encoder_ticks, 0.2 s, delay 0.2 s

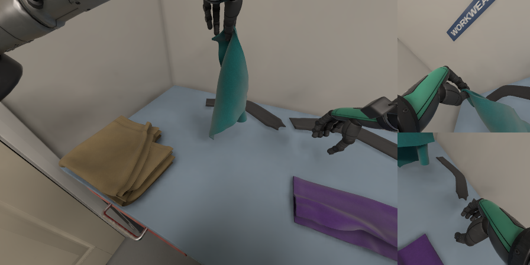R joints 75 81 -58 118 75 -60 30, 524 -287 909, 1 9 -100, 98 19 3, 46, tips 15 17 125, 21 77 126, 4 78 125, -13 77 121, -28 80 109. L joints 120 29 -78 103 46 -81 69, 605 3 1158, 52 -4 -85, -85 8 -52, 0, tips 16 -38 125, 21 -52 126, 8 -50 125, -12 -47 122, -28 -49 109. Torso joints 174. Base. Head 8 30. Camera 184 12 1223, 73 12 -67, 14 -99 -3
2900,2972,1387,3394,2902,1370,2387,46,15,17,125,21,77,126,4,78,125,-13,77,121,-28,80,109,3414,2373,1158,3218,2566,1122,2831,0,16,-38,125,21,-52,126,8,-50,125,-12,-47,122,-28,-49,109,174,0,0,2048,2139,2389

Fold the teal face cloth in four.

2900,2972,1387,3394,2902,1370,2387,46,15,17,125,20,78,125,4,78,125,-13,78,121,-28,79,109,3414,2373,1159,3218,2567,1123,2831,0,21,-83,98,18,-24,111,5,-38,119,-12,-46,122,-28,-49,109,174,0,0,2048,2139,2389
